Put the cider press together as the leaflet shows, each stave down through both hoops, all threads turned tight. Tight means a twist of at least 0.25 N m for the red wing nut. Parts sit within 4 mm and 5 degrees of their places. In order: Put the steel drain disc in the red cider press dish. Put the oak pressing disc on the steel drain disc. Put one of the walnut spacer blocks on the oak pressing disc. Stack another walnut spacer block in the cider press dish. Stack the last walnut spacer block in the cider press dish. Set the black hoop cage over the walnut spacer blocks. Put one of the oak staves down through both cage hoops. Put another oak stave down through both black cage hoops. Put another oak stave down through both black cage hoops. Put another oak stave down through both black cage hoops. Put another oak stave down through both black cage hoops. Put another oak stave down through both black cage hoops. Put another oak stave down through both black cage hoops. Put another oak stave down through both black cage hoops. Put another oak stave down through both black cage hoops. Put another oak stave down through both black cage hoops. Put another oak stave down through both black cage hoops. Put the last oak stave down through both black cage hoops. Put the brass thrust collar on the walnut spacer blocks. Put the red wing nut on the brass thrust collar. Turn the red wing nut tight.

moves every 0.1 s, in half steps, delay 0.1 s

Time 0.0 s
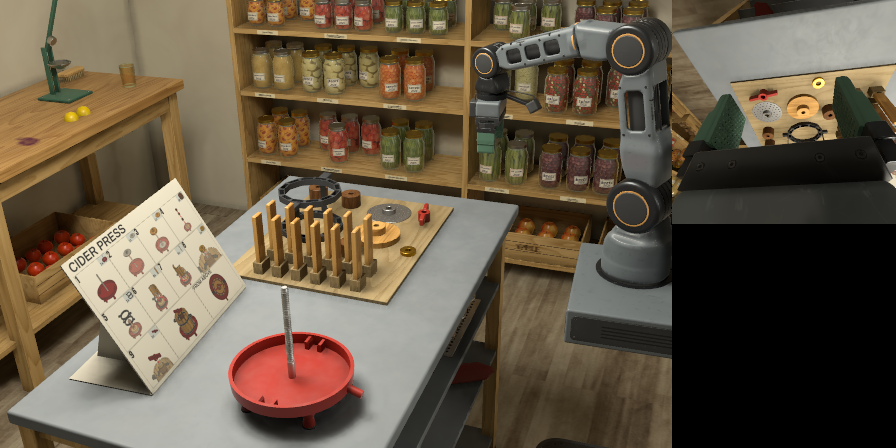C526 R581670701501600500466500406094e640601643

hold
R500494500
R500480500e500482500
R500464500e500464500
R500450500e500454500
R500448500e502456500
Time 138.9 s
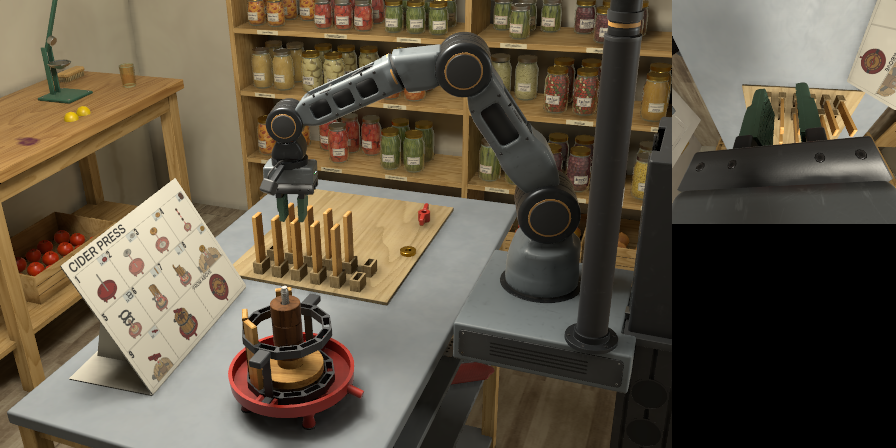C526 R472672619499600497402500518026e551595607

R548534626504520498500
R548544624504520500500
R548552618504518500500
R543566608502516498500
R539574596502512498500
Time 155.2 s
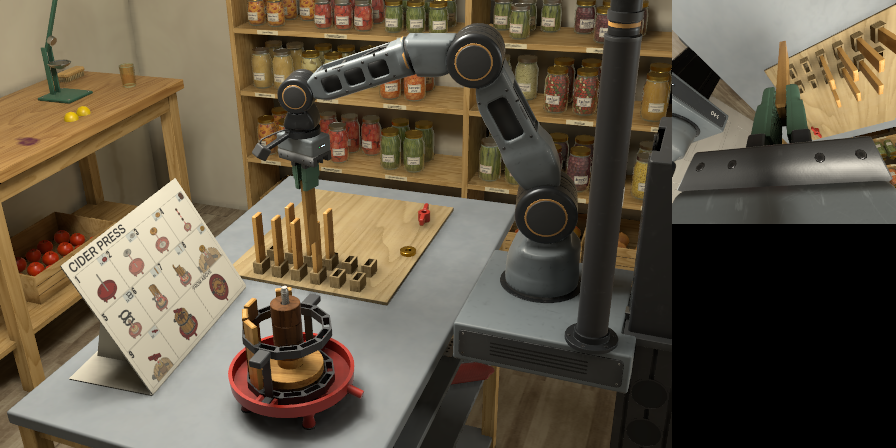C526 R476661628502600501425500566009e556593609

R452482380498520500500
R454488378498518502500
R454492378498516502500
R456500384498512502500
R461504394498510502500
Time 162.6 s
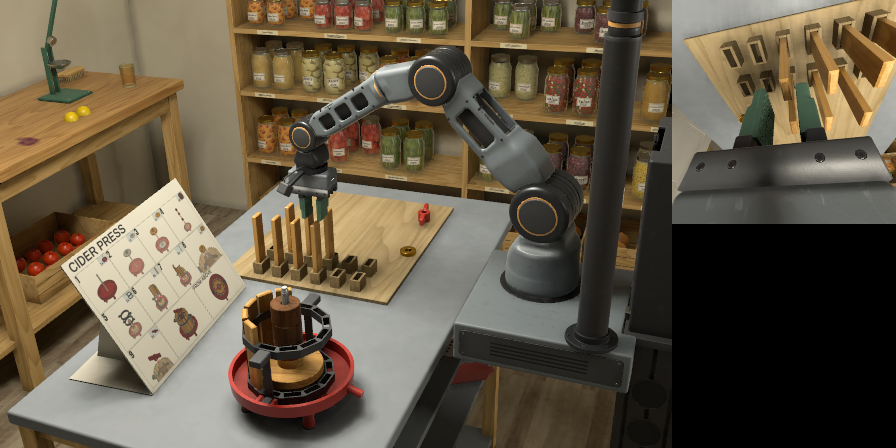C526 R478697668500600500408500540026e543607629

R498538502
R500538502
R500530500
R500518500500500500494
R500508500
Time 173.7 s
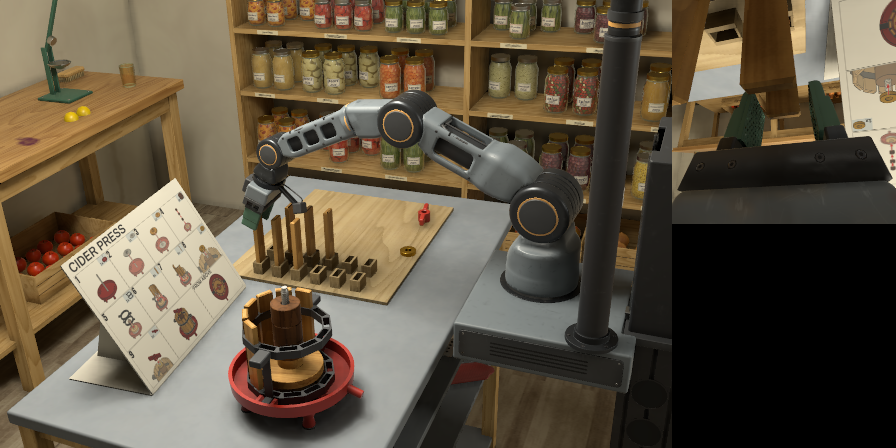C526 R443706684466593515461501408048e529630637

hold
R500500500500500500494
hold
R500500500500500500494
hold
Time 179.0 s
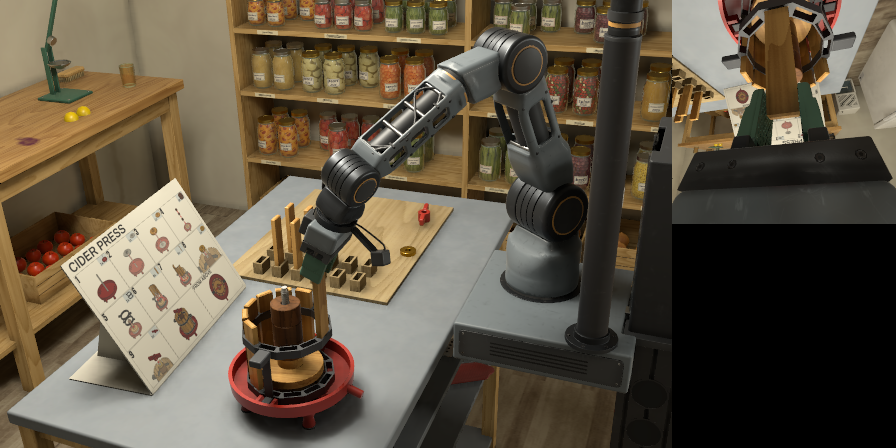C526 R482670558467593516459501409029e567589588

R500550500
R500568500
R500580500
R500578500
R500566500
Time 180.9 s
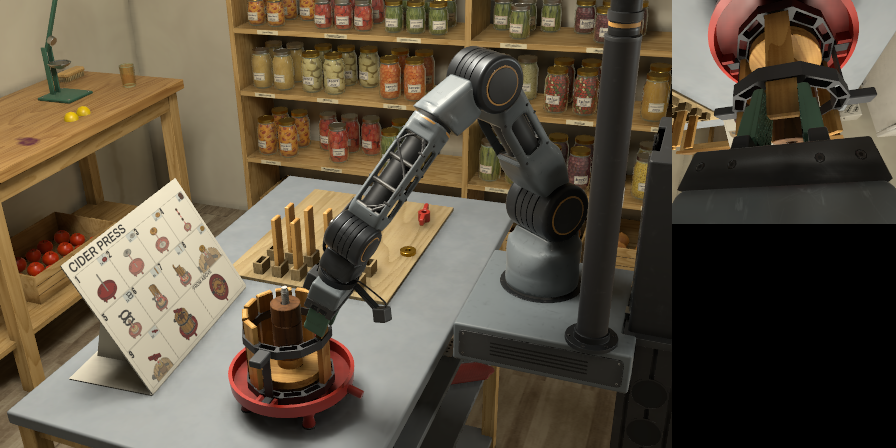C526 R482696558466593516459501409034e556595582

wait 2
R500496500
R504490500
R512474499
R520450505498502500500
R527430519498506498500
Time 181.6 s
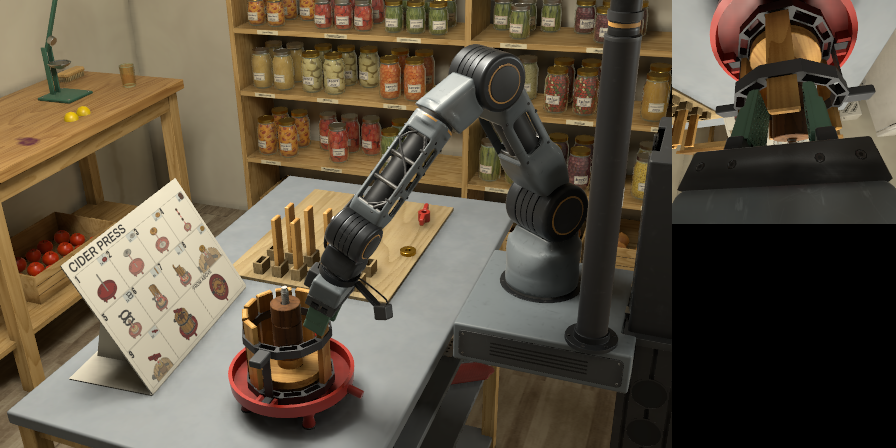C526 R483694557466593516459501409038e558594582

R526420549498514496500
R524424579498522494488
R519438607496530492500
R514452623496538490500
R508464632494542490500
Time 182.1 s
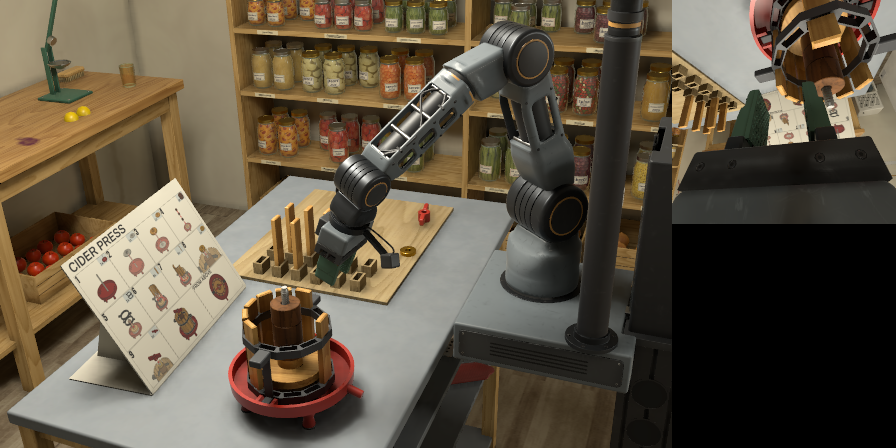C526 R489676572472594518446500416033e572587593

R504476632494546490500
R502484634492548490500
R499492636490552490500
R497498636490554492500
R497506636490554492500
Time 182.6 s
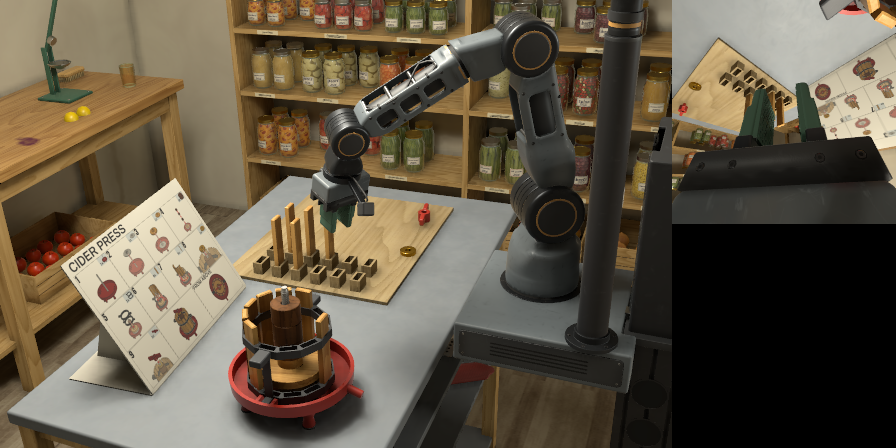C526 R491669606487598518417500444026e575586601

R495510636490554494500
R492516635490552494500
R490522633490552496500
R490528633490552498500
R490536633490550500500
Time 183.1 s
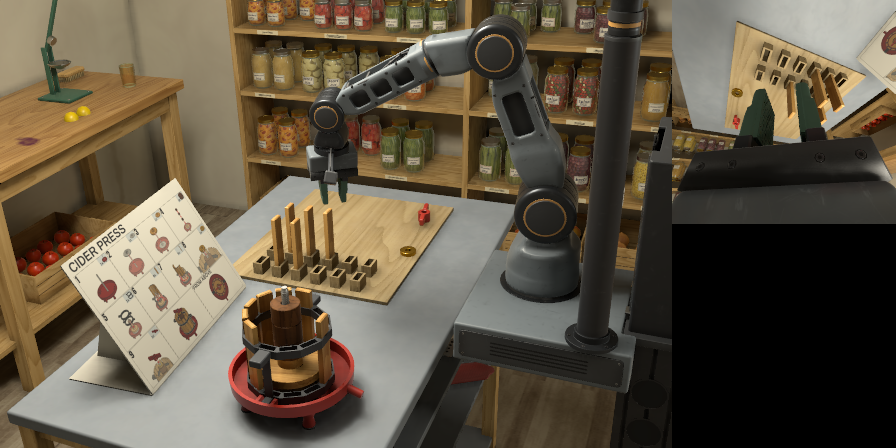C526 R489672640499599510401501488026e564589610

R490544631490548500500
R488552629492544502500
R488558619494540502500
R491568605496532502500
R492572584498524502500
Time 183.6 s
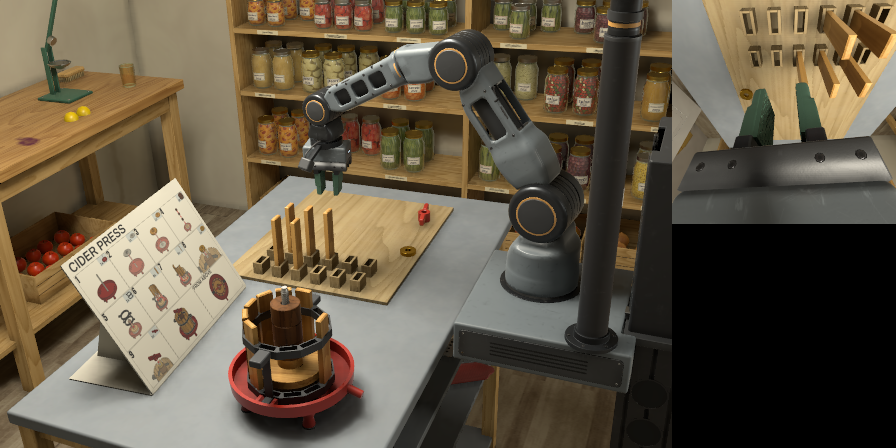C526 R487684672501600501404501528026e551600627

R495562556498514502500
R497540530500508500500
R501520514
R500506504
hold
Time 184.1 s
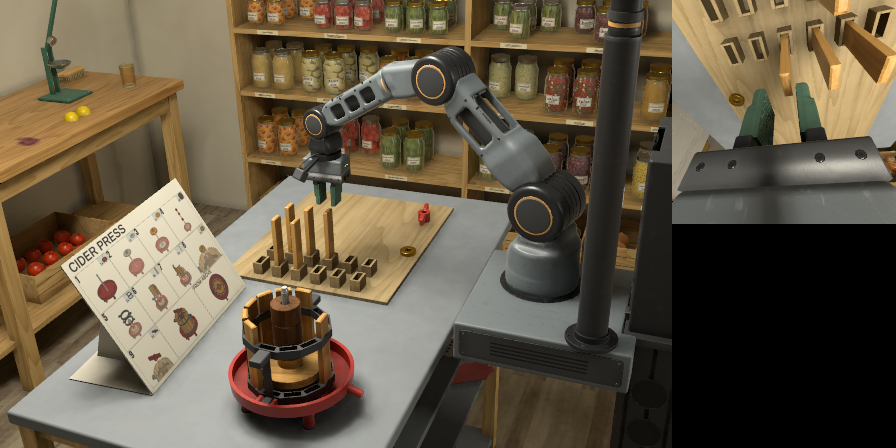C526 R486696685501600500408501540026e546609637

hold
R498506498
R496512498500500502500
R496522496
R496532496500498502500
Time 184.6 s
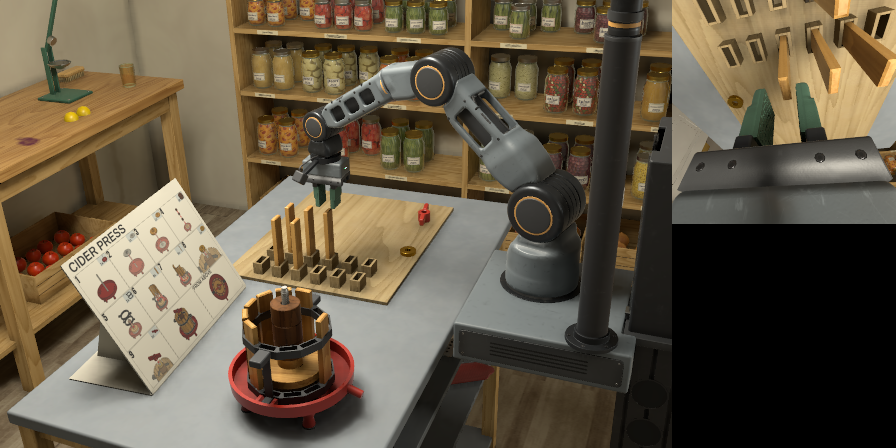C526 R486698685500600500408500540026e545609637

R496538496
R496536498
R500526500
R500514500500500500494
R500506500
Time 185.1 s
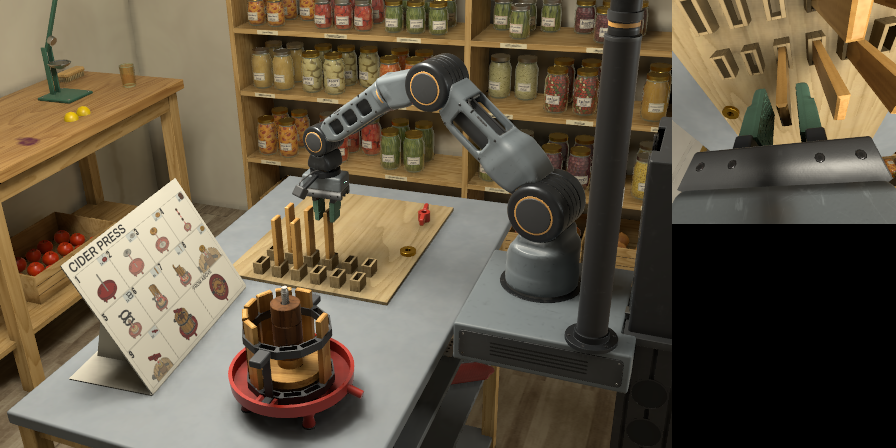C526 R485706684500600500408500539026e543613638

R500502500
hold
R500498502500500500494
R500500500
R500500500500500500495
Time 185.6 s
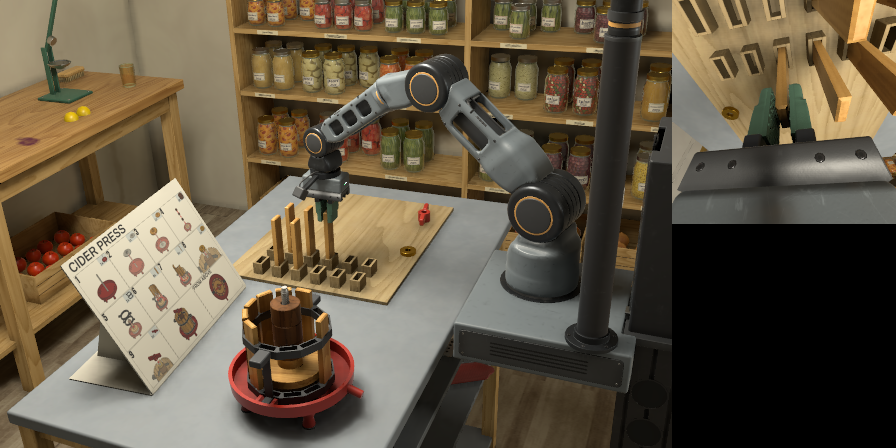C526 R485706684500600500408500539014e543613639

hold
R500500500500500500497
hold
R500498500
R500490500
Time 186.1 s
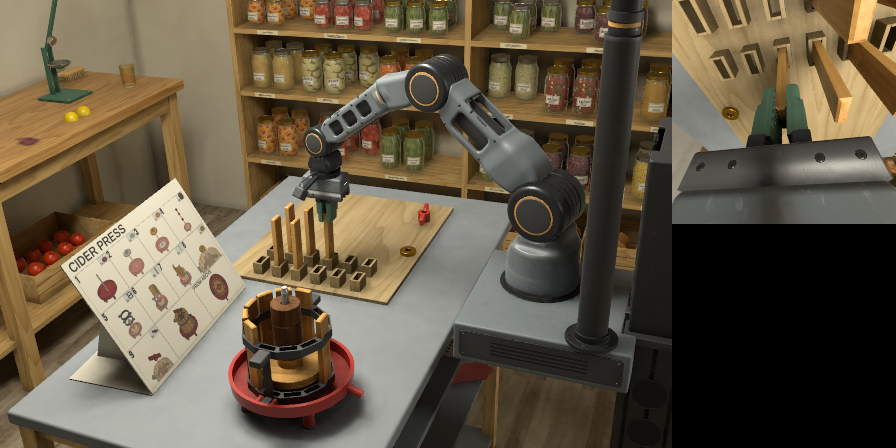C526 R485706684500600500408500539009e543613639

R500480500
R500462498
R500444494
R497424478500498500500
R494412460500492500500
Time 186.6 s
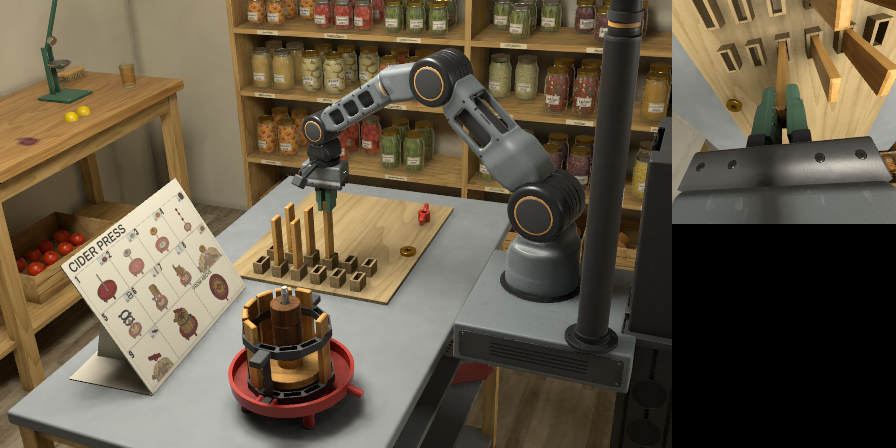C526 R485697683500600500408500539009e545610637

R491406436500484500500
R488410416500478500500
R485418403500470500500
R483426397498466500500
R481428391498462500500
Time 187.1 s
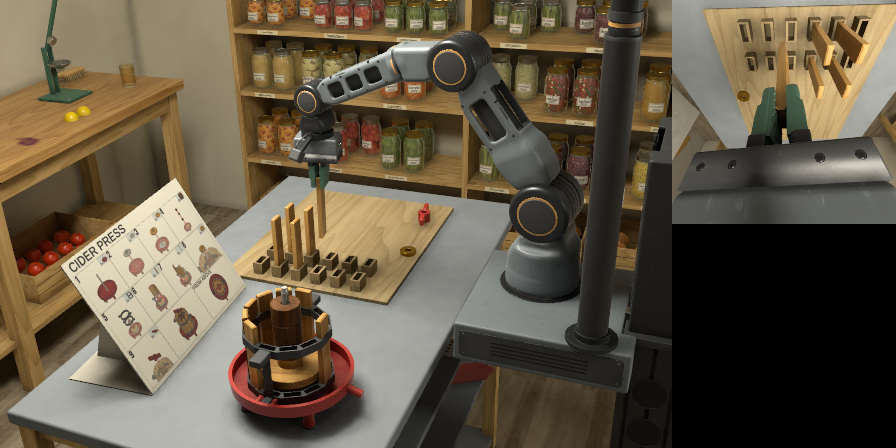C526 R482675664499600500402499521009e552599625

R481432387498458498500
R481440387498456498500
R480442385498456500500
R480446381498454500500
R480450381498452500500
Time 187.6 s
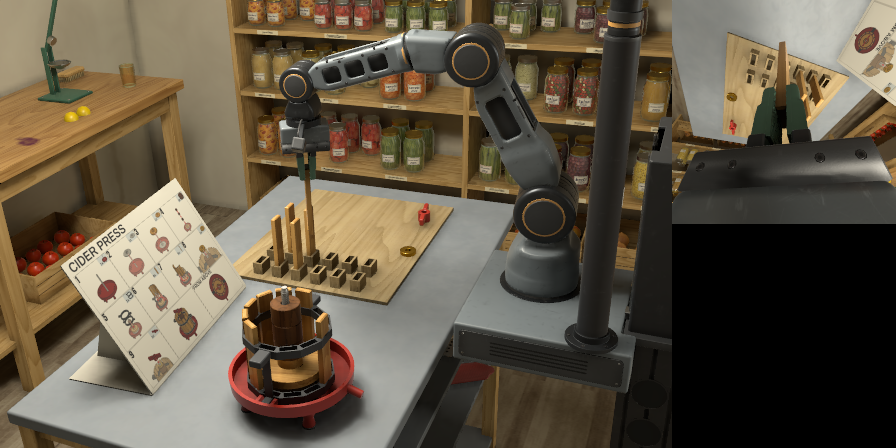C526 R476658635499600499401499484009e557593612

R478456379500452500500
R478458379500452500500
R478462377500454500500
R478468377500454500500
R478476373500454500500
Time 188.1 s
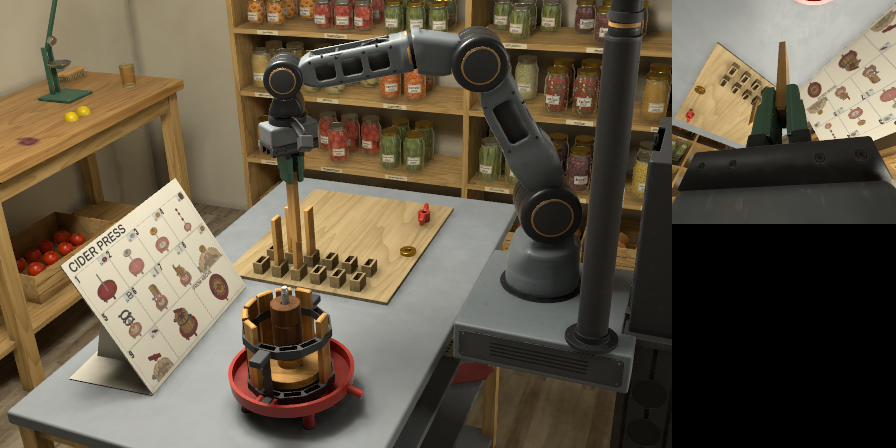C526 R471647604500600500417500445009e556592603

R478482371500456500500
R478490375500460500500
R476500375500460500500
R476514375500464500500
R478530377498468502500
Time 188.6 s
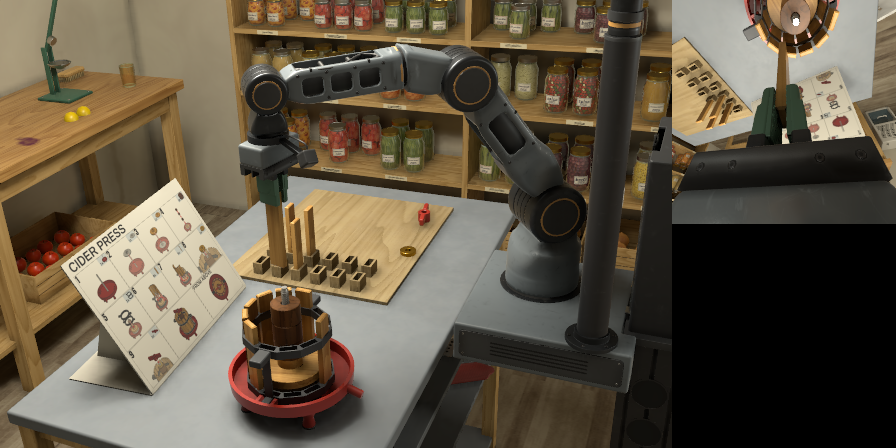C526 R465644571500600501443501418009e548597592

R481548397498474502500
R486562415498480500500
R489558444500488500500
R495544470
R498522492
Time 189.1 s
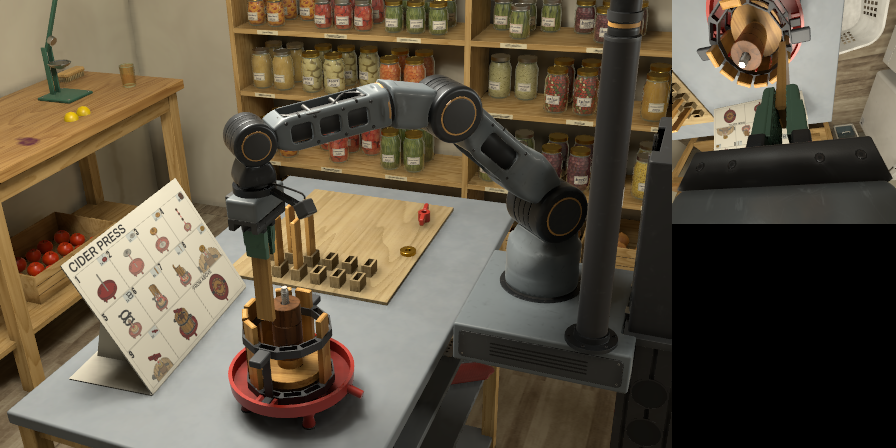C526 R461656548500600501459501409009e540606581

hold
hold
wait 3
R498502500
R498506500
R496520500
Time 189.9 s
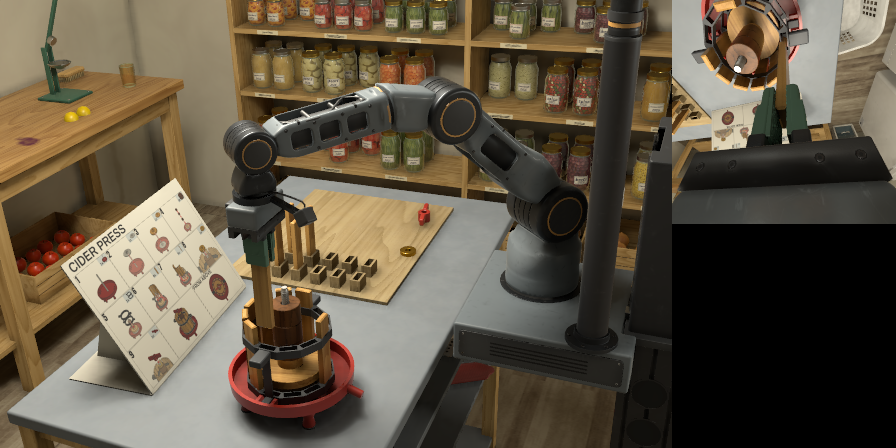C526 R460658548500600500459500409009e539607580

R496536502500500498500
R496548502
R498556500
R500560500
R502564500
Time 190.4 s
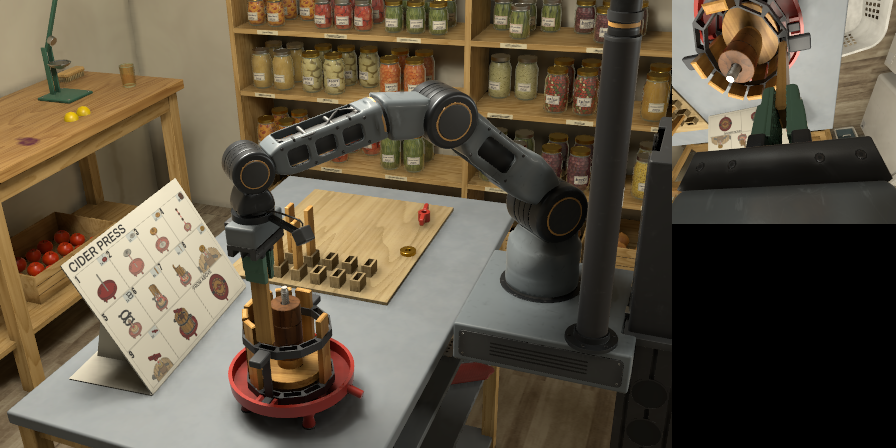C526 R459668548501600500459500409009e538609580

R500570500
R500572500
R498574500
R498570500
R498562500
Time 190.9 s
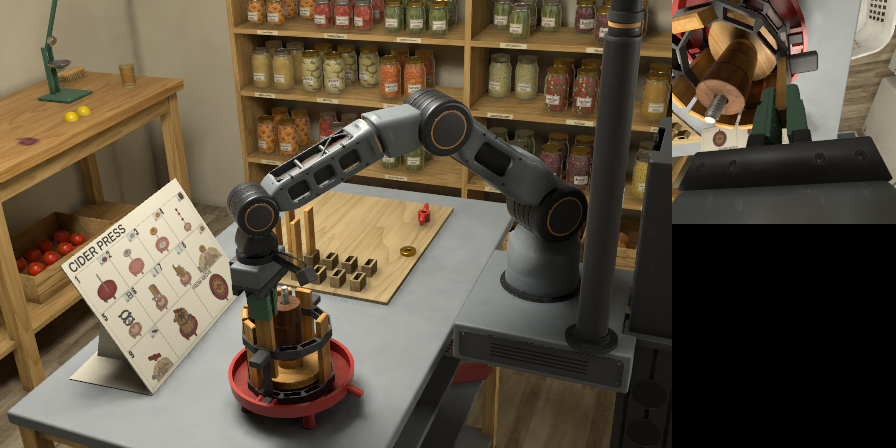C526 R460686548501600500459501409009e535612579

R498548500
R498532500
R498520500
hold
hold
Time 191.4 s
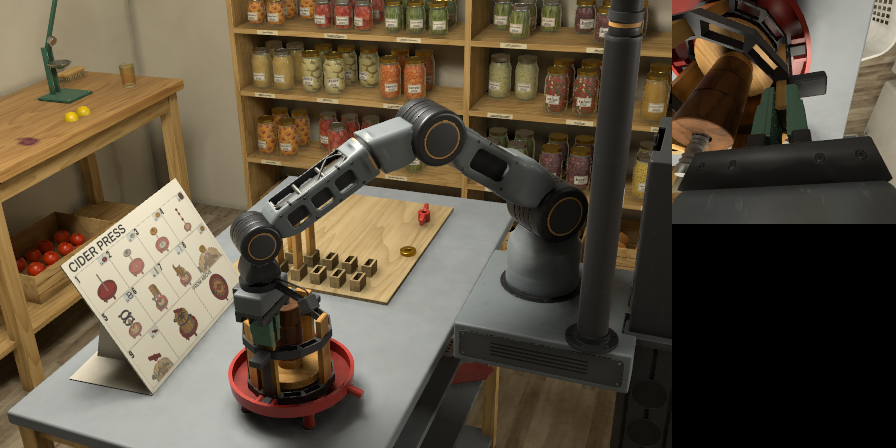C526 R460697548501600500459501409009e532615578

R498500500
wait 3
R498500500500500500509
hold
hold
R500500500
hold
